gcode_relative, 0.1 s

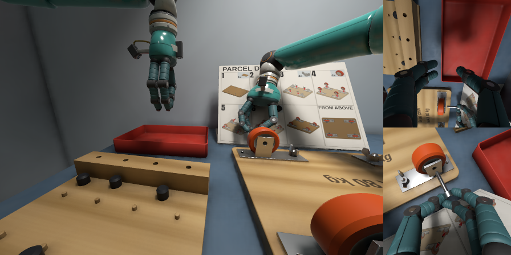R 571 -121 57, -43 29 -85, 43 90 9, 0, tips 0 -11 145, 12 15 146, -12 -4 142. L 505 115 138, 1 1 -100, 100 -1 1, 36, tips 0 27 146, 12 -26 147, -12 -25 146. Base. Camera 191 12 159, 96 12 -25, 13 -99 0

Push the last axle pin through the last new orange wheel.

T1 G91 G1 X-0.3 Y0.3 Z0.1 A0.0 B0.3 C-0.2 S0.0
T2 G91 G1 X0.0 Y0.0 Z0.0 A0.0 B0.0 C0.0 S35.3
